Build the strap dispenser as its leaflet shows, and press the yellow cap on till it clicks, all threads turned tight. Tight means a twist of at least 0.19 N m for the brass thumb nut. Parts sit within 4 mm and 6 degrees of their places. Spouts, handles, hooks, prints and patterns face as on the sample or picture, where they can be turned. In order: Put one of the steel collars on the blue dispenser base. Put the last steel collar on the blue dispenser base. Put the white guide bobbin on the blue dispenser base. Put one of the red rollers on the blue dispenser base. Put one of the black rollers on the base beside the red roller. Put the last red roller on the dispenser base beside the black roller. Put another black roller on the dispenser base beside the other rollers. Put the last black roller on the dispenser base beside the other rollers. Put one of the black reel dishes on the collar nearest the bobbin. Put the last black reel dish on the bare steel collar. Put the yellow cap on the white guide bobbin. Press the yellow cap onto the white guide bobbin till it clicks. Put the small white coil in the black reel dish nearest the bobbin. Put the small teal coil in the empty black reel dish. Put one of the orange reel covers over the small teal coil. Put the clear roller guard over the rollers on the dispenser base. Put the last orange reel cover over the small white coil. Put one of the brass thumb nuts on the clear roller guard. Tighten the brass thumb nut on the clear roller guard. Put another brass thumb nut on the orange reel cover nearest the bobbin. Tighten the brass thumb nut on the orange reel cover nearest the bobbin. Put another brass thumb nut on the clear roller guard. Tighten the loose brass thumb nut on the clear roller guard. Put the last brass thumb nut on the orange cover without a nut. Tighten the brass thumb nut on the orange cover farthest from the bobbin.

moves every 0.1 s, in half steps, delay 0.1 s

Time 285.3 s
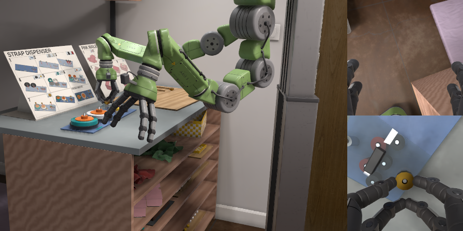C514 R421601712500600500405500469023t517480647i518519647m482507646r482494646e498547705 L467580524467591474425492566126t518574647i518426647m482426647r482574647e537567580

Rt500499499i500502499m500501499r500499499
Rt500499499i500502499m500501499r500499499
Rt500495500i500505500m500507500r500493500
Rt501491500i500508500m500516501r500484501
Rt501494500i500506500r500484501
Rt501499500i500502500m500511501
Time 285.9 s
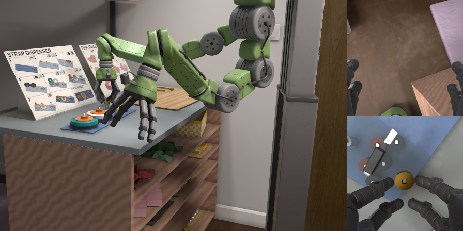C514 R422601712500600500405500470037t517473646i518526646m482517646r482483646e498547705 L467580524467591474425492566126t518574647i518426647m482426647r482574647e537567580

Rt501503501i500498501
hold
hold
Rr500499501
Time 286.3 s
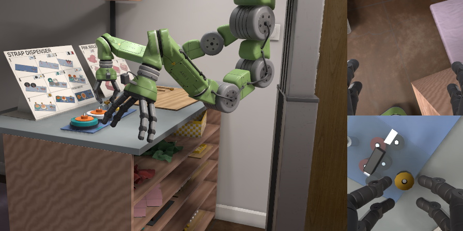C514 R422601712500600500405500470034t518475647i518525647m482525646r482475647e498547705 L467580524467591474425492566126t518574647i518426647m482426647r482574647e537567580

hold
R504496502
R505480504
R509464511t500498500i500502500m500502501r500498500
R524460537503496501500i500503500m500503501
R537466566506492501500m500502500
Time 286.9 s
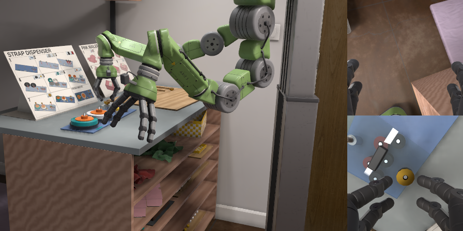C514 R423596714499600500405499470035t518474647i518526647m482526647r482474647e500548707 L467580524467591474425492566126t518574647i518426647m482426647r482574647e537567580

R548480586507490503500
R553492594507488503500
R554500596506488501500
R551502595507488500500
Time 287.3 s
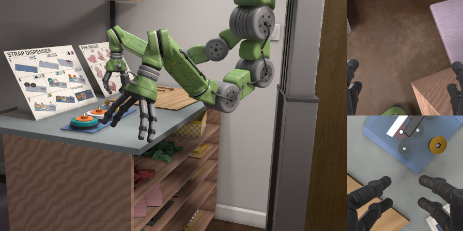C514 R433592733496600505408499462038t518473647i518528647m482527647r482473647e508554714 L467580524467591474425492566126t518574647i518426647m482426647r482574647e537567580

R551502595508488502500
R553500594508488502500
R553500594507488503500
R553500594507490503500
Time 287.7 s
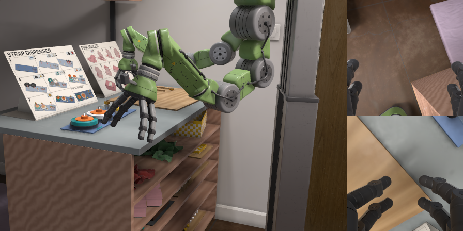C514 R444593754494599510411499454039t518473647i518528647m482527647r482473647e516559722 L467580524467591474425492566126t518574647i518426647m482426647r482574647e537567580

R553502594507490503500
R553502594507488503500
R552500593508488505500
R552500593508488505500
